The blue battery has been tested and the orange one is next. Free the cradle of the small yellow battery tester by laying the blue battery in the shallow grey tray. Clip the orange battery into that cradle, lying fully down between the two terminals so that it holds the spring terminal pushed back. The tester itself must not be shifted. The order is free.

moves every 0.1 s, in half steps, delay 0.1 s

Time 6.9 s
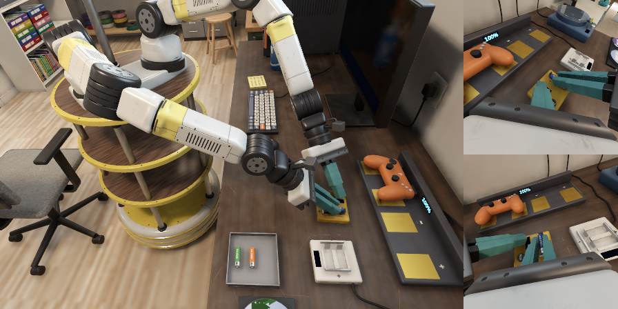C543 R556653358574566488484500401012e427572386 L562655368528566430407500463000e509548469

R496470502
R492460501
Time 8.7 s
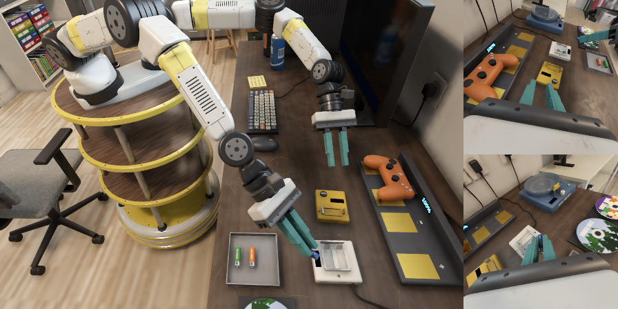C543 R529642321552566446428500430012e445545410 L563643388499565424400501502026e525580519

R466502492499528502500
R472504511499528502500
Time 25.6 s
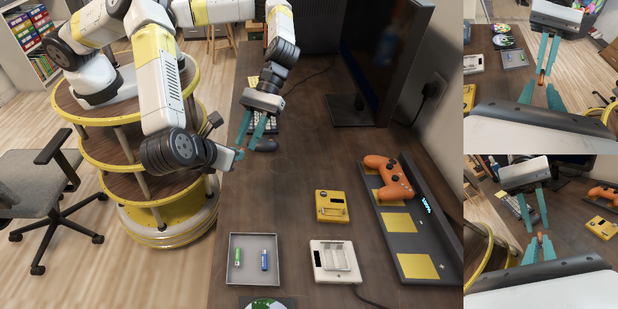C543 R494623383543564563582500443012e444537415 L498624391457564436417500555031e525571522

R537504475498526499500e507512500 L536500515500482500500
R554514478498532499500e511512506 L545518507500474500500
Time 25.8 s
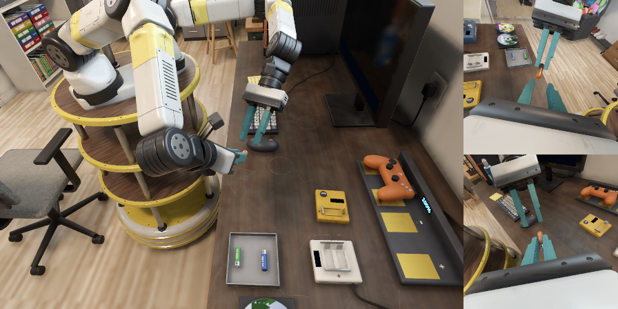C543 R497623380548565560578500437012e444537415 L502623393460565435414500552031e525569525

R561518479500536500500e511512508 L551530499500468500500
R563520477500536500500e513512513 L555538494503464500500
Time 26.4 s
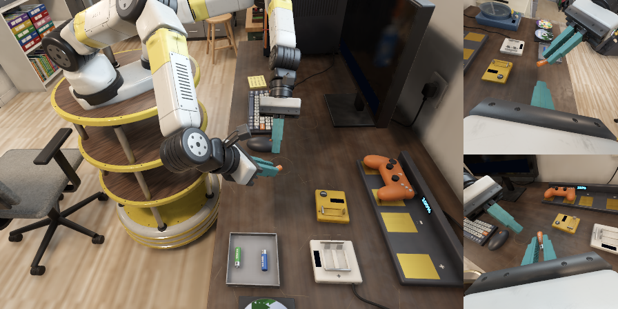C543 R517630372567565536547501412012e448539419 L522633391487566426401499516000e524560525

R561518476497536500500 L584516466501462498500e481420410
R561520476497536500500 L585514464501462498500e469410386
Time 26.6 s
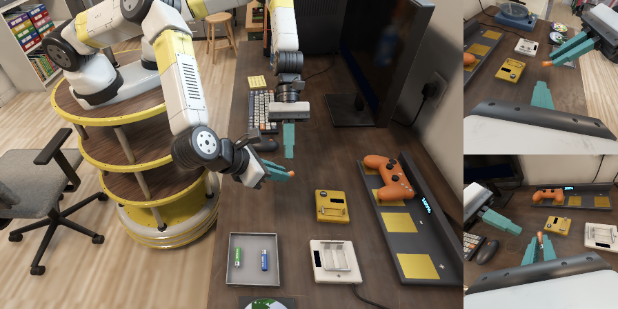C543 R525632370571565527534501406012e450540421 L531636387497566425400499503000e523553519

R559520475500538500500 L587512465503464500500
R559520475500538500500 L587512465503464500500e447432362
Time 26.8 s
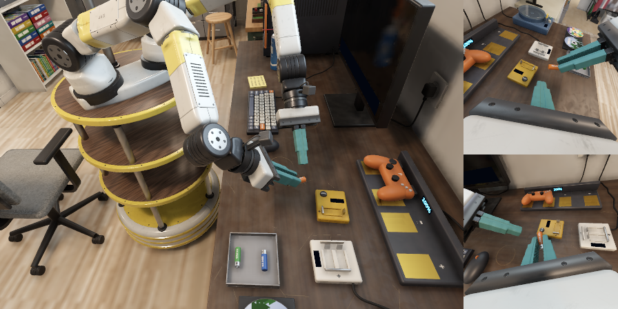C543 R532634367574565517522501402012e452542424 L540638383508566425401499489000e520544508

R558518476497536500500 L584512466502464497500e444454362
R557520478497536500500 L572510465501470496500e460490391
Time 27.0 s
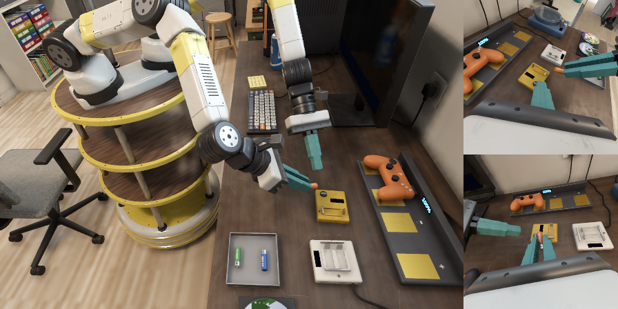C543 R540637363575566504505501400012e455545428 L552640378519567428404499473000e512535488

R554522478498532499500 L553524470501480498500e479522421
R549526482500524500500 L533534470501488498500e492538441
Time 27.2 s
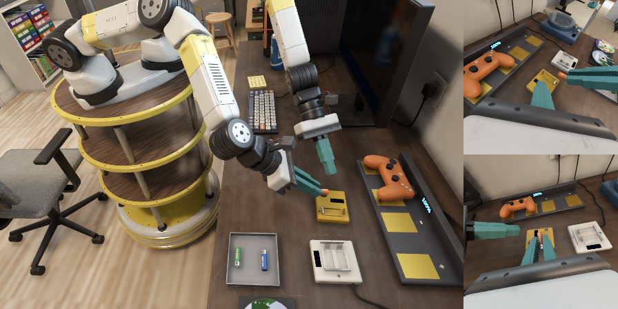C543 R546640361575566494492500400012e457549430 L559642375525567430406499466000e510537480

R541530483500514500500 L516540472e502548458
R531528489498508499500 L507536478e505546474
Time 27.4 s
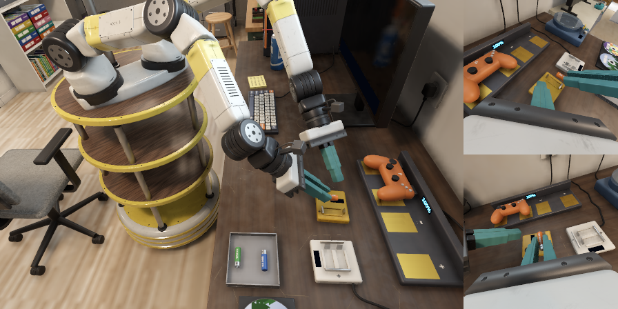C543 R551643359575566490487501401012e458554430 L561646372527567431407500464000e510541476

R518520493 L502524484e505536484
R507510498 L499510492e504524491
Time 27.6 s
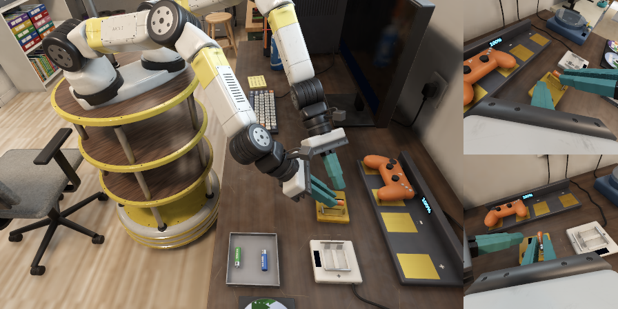C543 R554646358575566489485500401012e459557429 L562650370527567431407500464000e511544475

L500502497e504516495
L497500500
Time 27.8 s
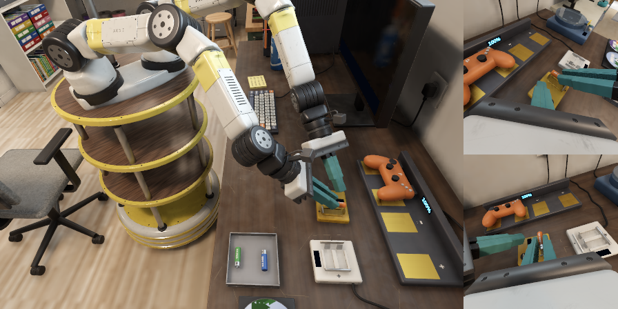C543 R554647358575566489485500401012e459558429 L562650369527567431407500463000e511545474

hold
hold
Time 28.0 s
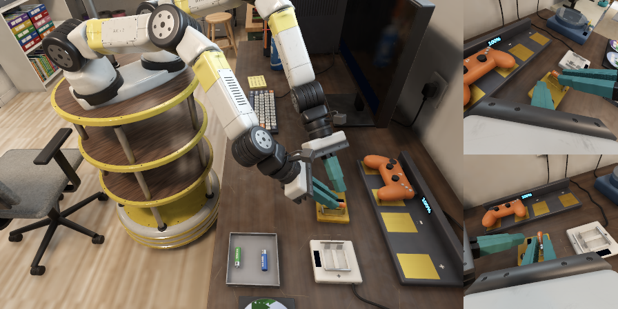C543 R554647358575566489485500401012e459558429 L562650369527567431407500463000e511545474

L496502499
L497508498
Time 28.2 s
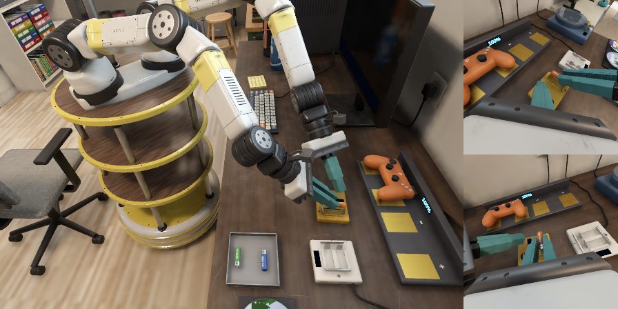C543 R554647358575566489485500401012e459558429 L562650369527567431407500463000e511545474

R497500500 L498516496
R497504500 L498520496500502500500
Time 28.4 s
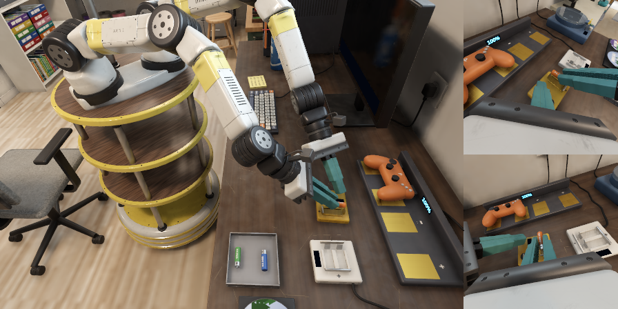C543 R554647358575566489485500401012e459558429 L562652369527567431407500463000e511547473

R499508502500500497500 L497518498
R500512500 L496516502
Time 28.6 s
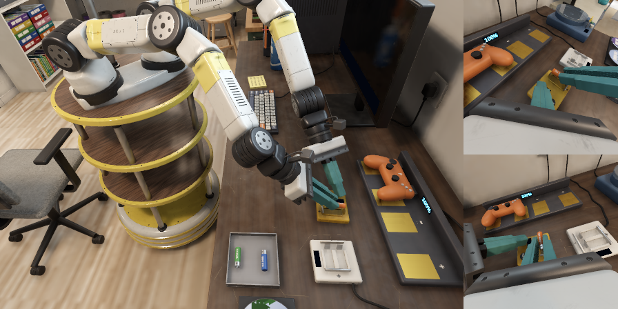C543 R554648358575565489485500401012e459559429 L562655368526567431407500464000e512550473

R498514499500500497500 L494514501
R498512499 L495518504
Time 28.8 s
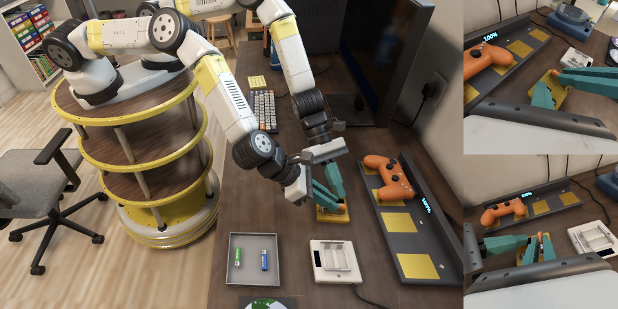C543 R555650358576564489485500401012e459560428 L562655368527566430407500464000e512550473

R497512500 L495522506
R497512500 L494524505
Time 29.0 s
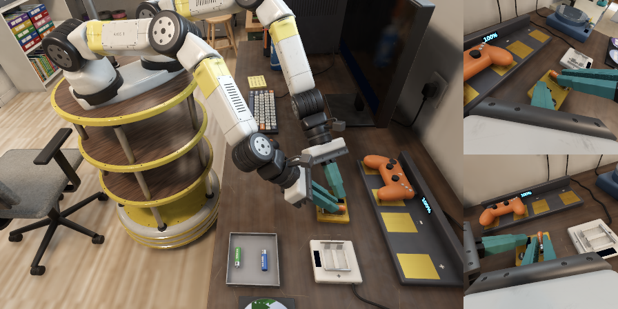C543 R555651358576564489485500401012e459562427 L562655368527565429407500464000e512550472

R494512501 L494524505
R494510501e503516502
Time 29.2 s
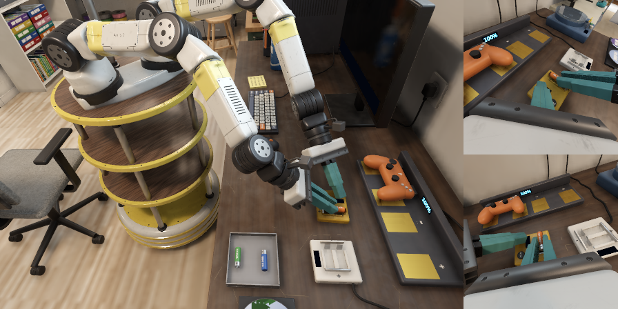C543 R554652358576564489485500401012e459562427 L562655368527565429407500464000e512550472

R494512501
R494516501
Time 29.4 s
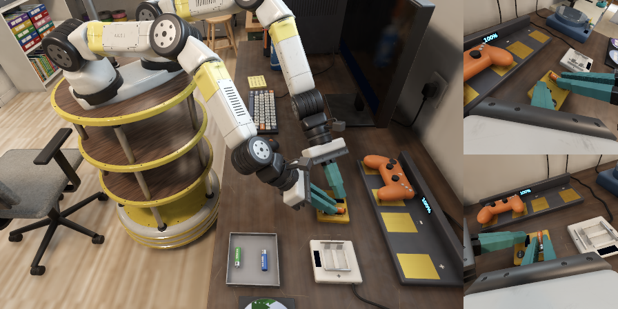C543 R554653358576564488485500401012e459563427 L562655368527565429407500464000e512550472

R494518501
R496518502
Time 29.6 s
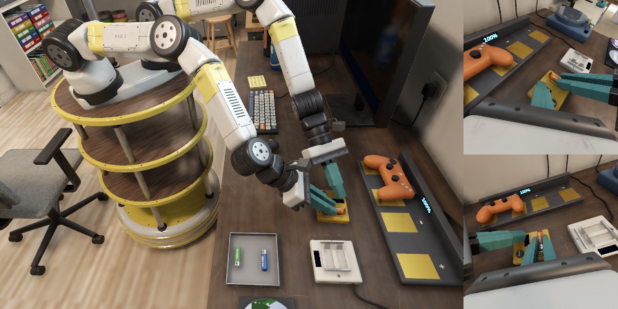C543 R554653358576563488485500401012e459564427 L562655368527565429407500464000e512550472

R496520502
hold
hold
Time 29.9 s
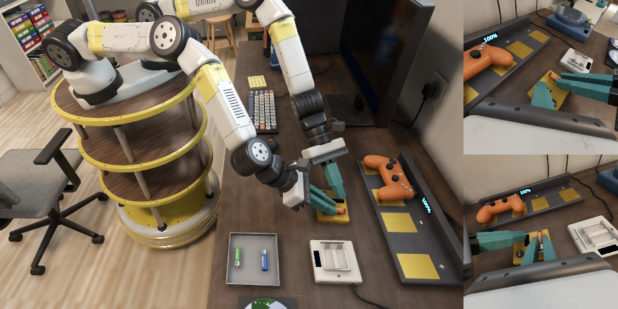C543 R554653358577563488485500401012e459564427 L562655368527565429407500464000e512551472

R496508502
R497500500500500503510
R497498500
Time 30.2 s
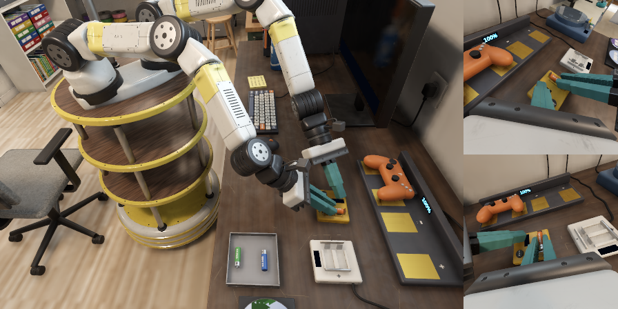C543 R554653358577563488485500401012e459564427 L563655368527565429407500464000e512551472

hold
hold
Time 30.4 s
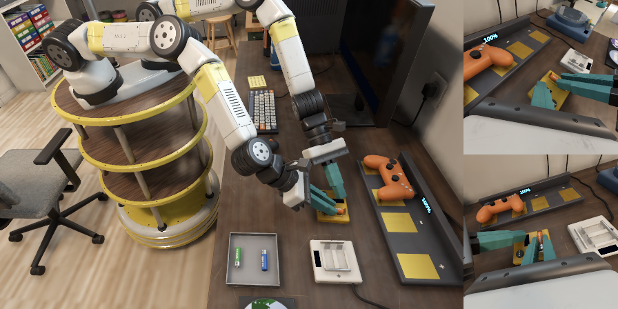C543 R554653358576564489485500401012e459564427 L563655368527565429407500464000e512551472

hold
hold
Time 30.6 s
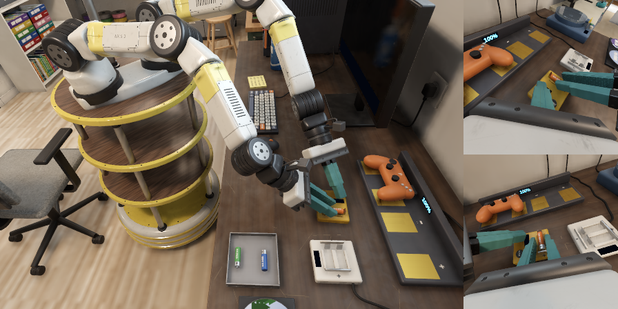C543 R554653358576564489485500401022e459564427 L563655368527565429407500464000e512550472

R498496503
R499488502
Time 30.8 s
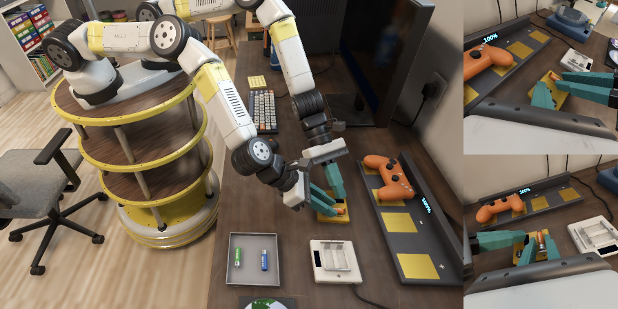C543 R554653358576564489485500401022e459563427 L563655368527565429407500464000e512550472

R500480500
R503476500
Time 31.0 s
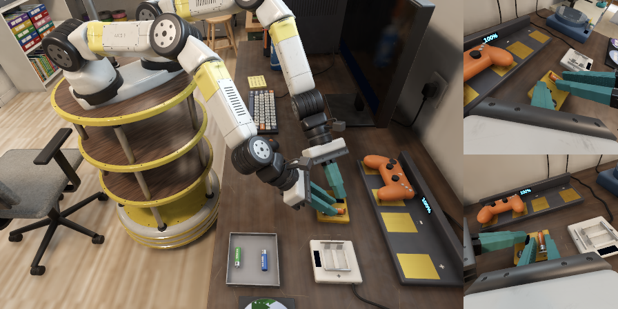C543 R554652358576564489485500401022e459563428 L563655368527565429407500464000e512550472

R504478498
R503486500
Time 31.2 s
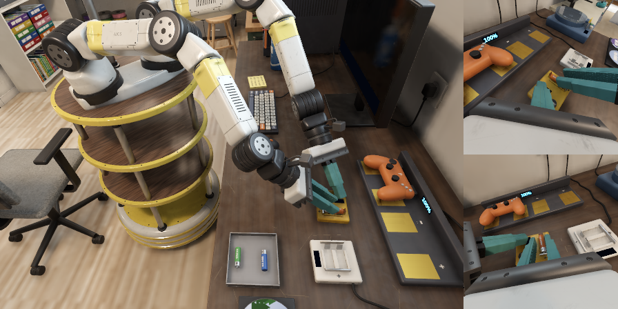C543 R555650358576564489485500401022e459561428 L563655368527565429407500464000e512550472

hold
hold
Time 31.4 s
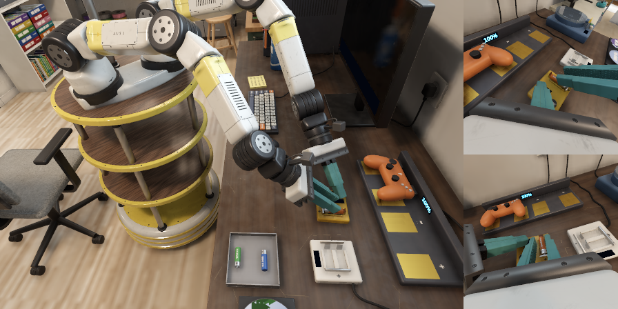C543 R555649358576564489485500401022e459561428 L563655368527565429407500464000e512550472

R497498500500500500478
hold
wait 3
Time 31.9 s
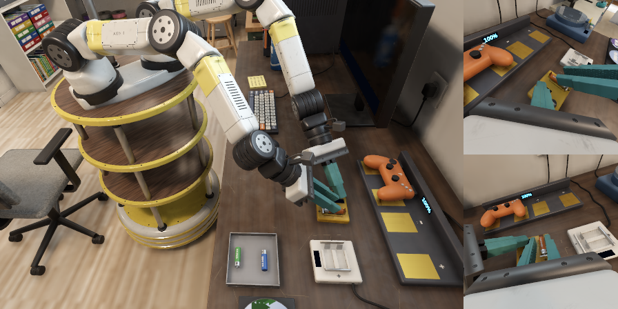C543 R555649358576564489485500401022e459561428 L563655368527565429407500464000e512550472

hold
hold
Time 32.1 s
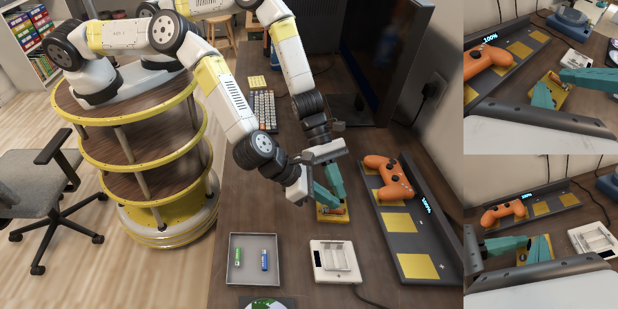C543 R555649358576564489485500401000e459561428 L563655368527565429407500464000e512550472

R497502500
R497506500
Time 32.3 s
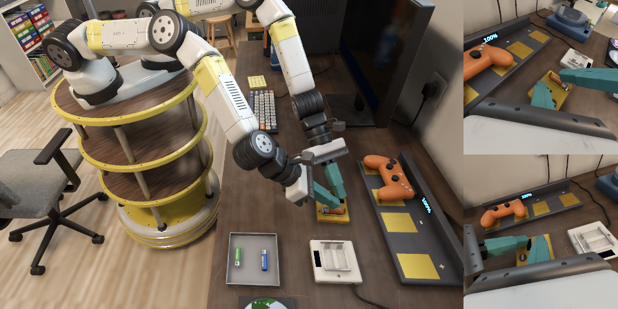C543 R555649358576564489485500401000e459561428 L563655368527565429407500464000e512550472

R497510500
R497512500
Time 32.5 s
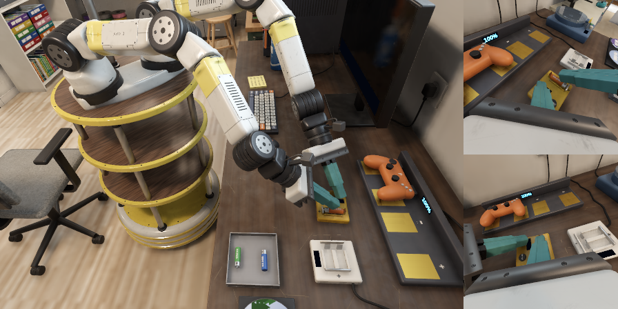C543 R555650358576564489485500401000e459562427 L563655368527565429407500464000e512550472

R497512500
R499512502
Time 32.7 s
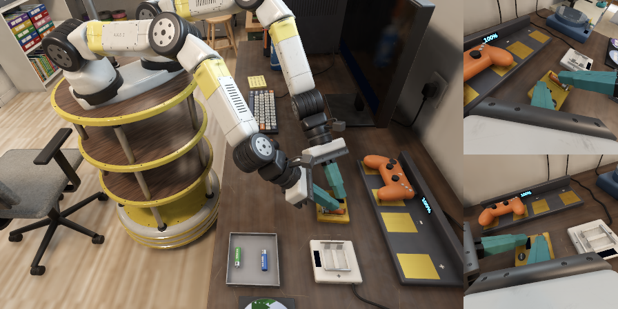C543 R555651358576564489485500401000e459562427 L563655368527565429407500464000e512550472

R499512502
R497514500
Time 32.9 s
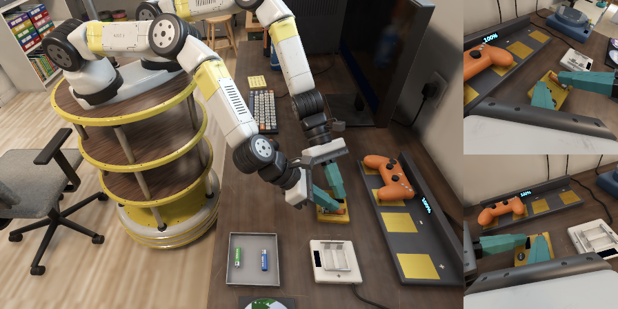C543 R555651358576564488485500401000e458563427 L562655368527565429407500464000e512551472

hold
R496514502
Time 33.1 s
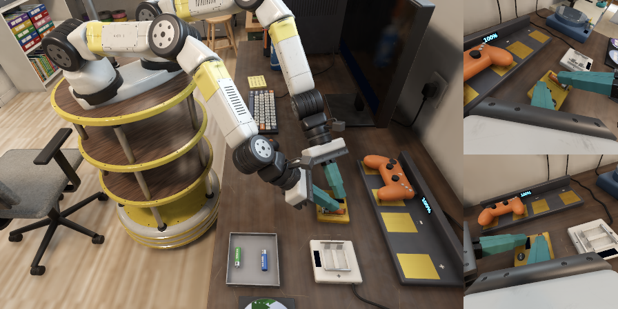C543 R555651358576563489485500401000e458563427 L562655368527565429407500464000e512551472

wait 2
R496506502e504512505
R497498500
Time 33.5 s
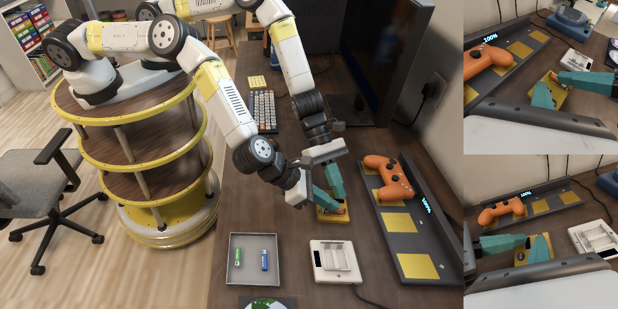C543 R555651358577563489485500401000e459563427 L563655368527565429407500464000e512551472

R496494502
R493488502 L491522508
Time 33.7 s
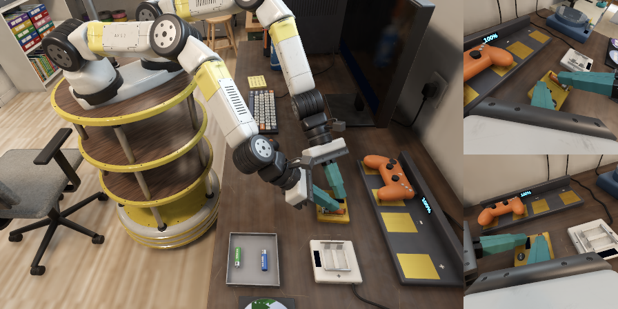C543 R555651358576564489485500401000e459563427 L563655368527565429407500464000e512551472

R489478502 L491506508
R484468501500500500540 L491488508506498502500
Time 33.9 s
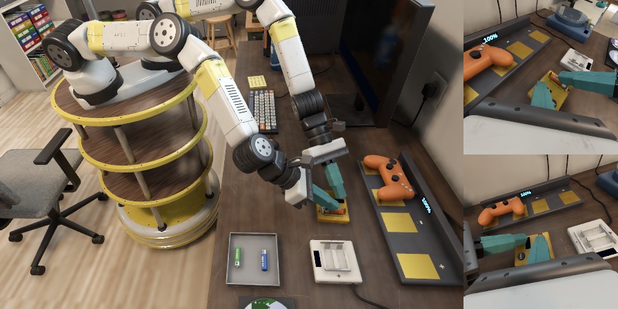C543 R555650358576564488485500401000e459562428 L563655368527565429407500464000e512550472

R472458501500500500540 L495474506
R457446500500500500540 L494462508500500500540
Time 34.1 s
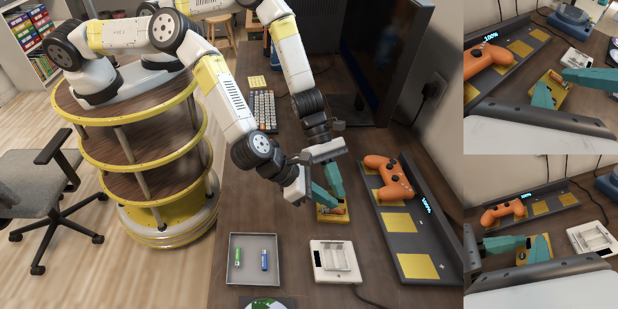C543 R553647358576564489485500401000e458556429 L562653368527567431407500464000e511547473

R445438496500500500540e489442512 L494446531500500500540
R436434494500500500540e484440511 L492428550500500500540
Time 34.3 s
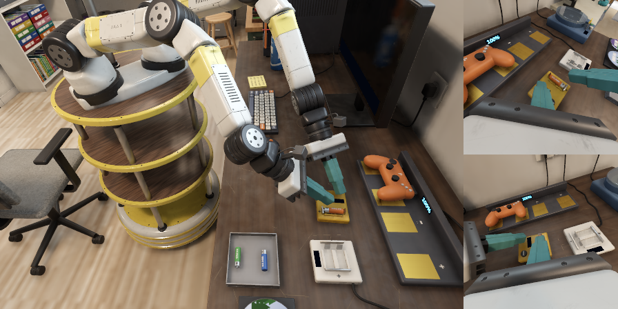C543 R548640357576564488485500401000e457548431 L562649370527567431407500464000e511542476

R436434494500500500540e482440507 L490420563500500500540
R444440495500500500538e480448503 L489422567500500500540
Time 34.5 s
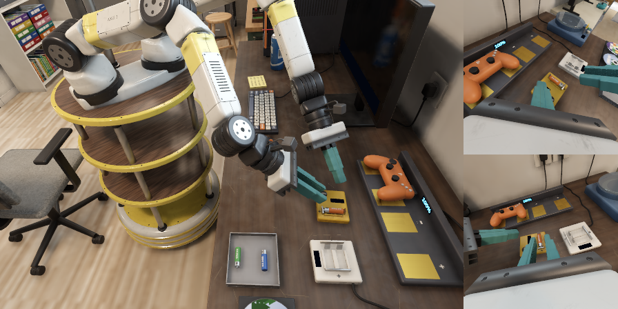C543 R541633357576564488485500401043e455541432 L562641376527567431407500463010e510534483

R456456494e486466499 L492436554502502501540
R472472497 L492456537502502501530
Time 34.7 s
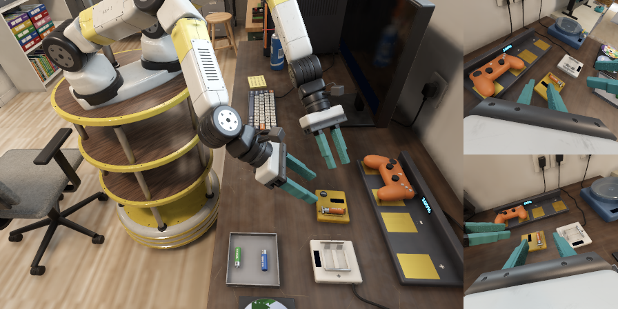C543 R537628356576564488484500401070e454537433 L561634382528567431407500463040e509530486

R487488500 L497478520
L494492505
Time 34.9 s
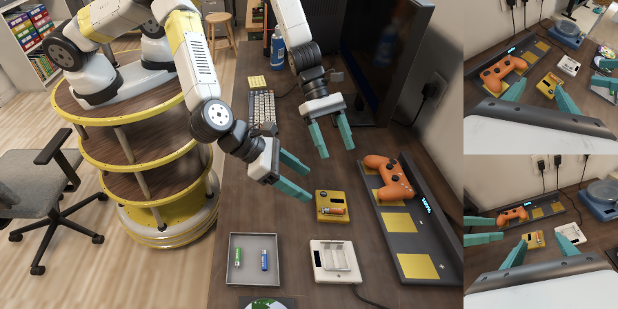C543 R533625356576564488485500401070e452534433 L561629387527567431407500464070e510527495

R497498500
L496498499
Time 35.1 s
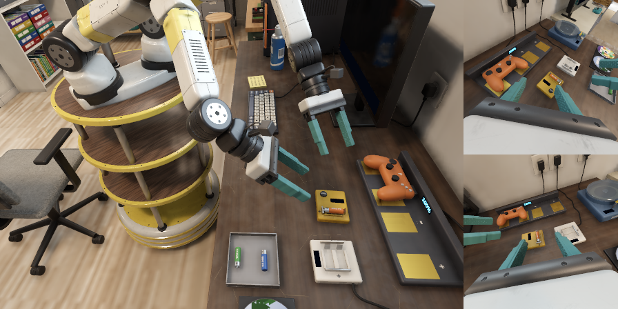C543 R533625356576564488485500401070e452534433 L561629387527567431407500464070e510527495

hold
hold
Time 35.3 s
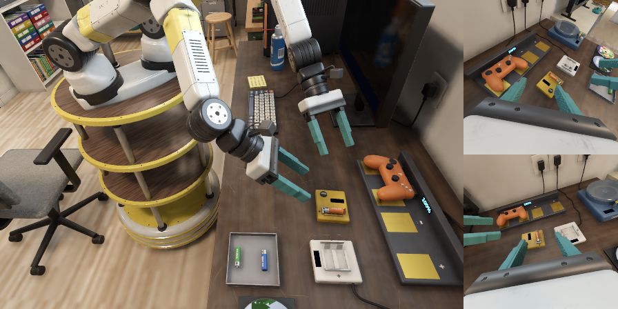C543 R533625356576564488485500401070e452534433 L561629387527567431407500464070e510527495

hold
hold
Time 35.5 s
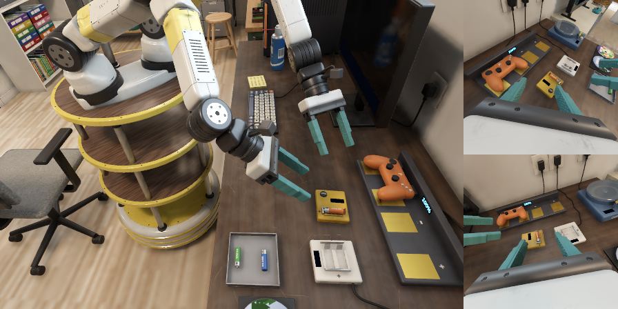C543 R533625356576564488485500401070e452534433 L561629387527567431407500464070e510527495

hold
hold
